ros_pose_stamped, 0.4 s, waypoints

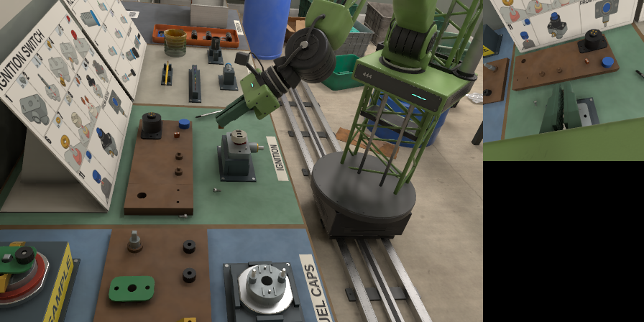R 1027 -3 103, 59 -45 -67, -61 -79 0, 5. Base. Camera 1558 520 559, -62 -51 -59, -69 71 11
pose: {position: {x: 1.0274, y: -0.0031, z: 0.1035}, orientation: {x: 0.863, y: -0.295, z: 0.388, w: 0.130}}
gripper: {position: 0.0047}
base: {forward: 0.0000, left: 0.0000, turn_left: 0.000}

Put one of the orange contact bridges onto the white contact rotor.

pose: {position: {x: 1.0082, y: 0.0366, z: 0.1020}, orientation: {x: 0.861, y: -0.304, z: 0.384, w: 0.135}}
gripper: {position: 0.0000}
base: {forward: 0.0000, left: 0.0002, turn_left: 0.000}
